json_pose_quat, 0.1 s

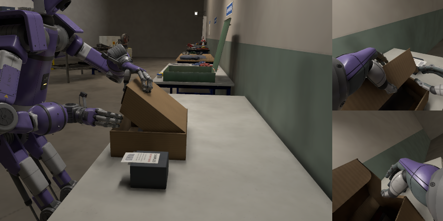R 420 -197 958, 97 14 -17, 18 -95 26, 42, tips 15 18 125, 21 75 125, 4 75 125, -13 75 122. L 461 -82 1036, 11 -44 -89, -87 39 -30, 80, tips 15 1 124, 21 -94 125, 4 -95 125, -13 -95 122. Base. Camera 685 -1187 1251, -9 96 -25, 100 9 1
{"right": {"position": [0.420, -0.197, 0.958], "rotation": [0.040, 0.749, 0.156, 0.642], "gripper": 0.042, "thumb": [0.015, 0.018, 0.125], "index": [0.021, 0.075, 0.125], "middle": [0.004, 0.075, 0.125], "ring": [-0.013, 0.075, 0.122]}, "left": {"position": [0.461, -0.082, 1.036], "rotation": [0.071, 0.507, -0.830, 0.222], "gripper": 0.080, "thumb": [0.015, 0.001, 0.124], "index": [0.021, -0.094, 0.125], "middle": [0.004, -0.095, 0.125], "ring": [-0.013, -0.095, 0.122]}, "base": [0.000, 0.000, 0.000]}

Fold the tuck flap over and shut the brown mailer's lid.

{"right": {"position": [0.413, -0.212, 0.952], "rotation": [0.075, 0.747, 0.198, 0.631]}, "left": {"position": [0.463, -0.082, 1.035], "rotation": [0.070, 0.508, -0.829, 0.223], "gripper": 0.077, "thumb": [0.012, -0.003, 0.124], "index": [0.021, -0.095, 0.125]}}
